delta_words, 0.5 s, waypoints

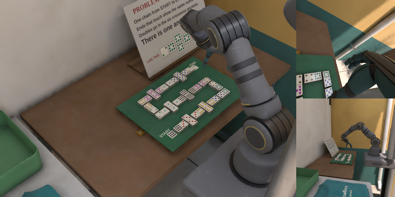R 248 865 1045, 0 100 0, 99 1 -10, 76, tips 12 -5 105, 18 84 105, 3 83 105. Base. Camera 1017, 0 70 71, 100 0 0

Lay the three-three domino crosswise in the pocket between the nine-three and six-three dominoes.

done
